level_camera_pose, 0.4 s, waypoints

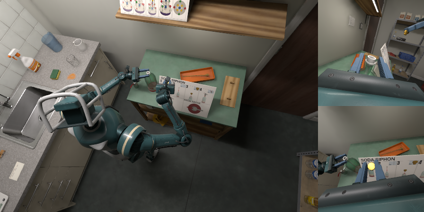R -71 951 514, 9 60 80, 99 1 -12, 21. L -233 1081 675, 100 -8 3, 3 -1 -100, 42. Base. Camera 1331, -12 93 34, 99 13 0
R482738379509560580599501488021 L442770419600492503503499400042 B500500500

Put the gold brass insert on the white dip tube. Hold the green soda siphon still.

R475740383506564577600501492015 L436767418
